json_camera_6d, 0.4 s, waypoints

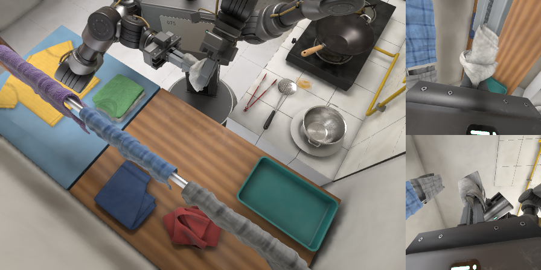R -35 -188 661, 81 54 -23, 58 -67 47, 4. L 2 -146 654, -40 80 44, 42 -26 87, 6. Base. Camera 1751, -1 -38 -93
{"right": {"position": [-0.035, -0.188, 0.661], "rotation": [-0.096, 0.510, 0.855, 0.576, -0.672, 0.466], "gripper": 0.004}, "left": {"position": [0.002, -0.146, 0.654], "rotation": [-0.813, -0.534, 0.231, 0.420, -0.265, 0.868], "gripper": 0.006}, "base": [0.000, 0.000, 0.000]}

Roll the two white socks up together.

{"right": {"position": [-0.035, -0.188, 0.660], "rotation": [-0.093, 0.506, 0.858, 0.576, -0.675, 0.461], "gripper": 0.000}, "left": {"position": [0.001, -0.147, 0.655], "rotation": [-0.813, -0.535, 0.230, 0.420, -0.265, 0.868], "gripper": 0.046}, "base": [0.000, 0.000, 0.000]}
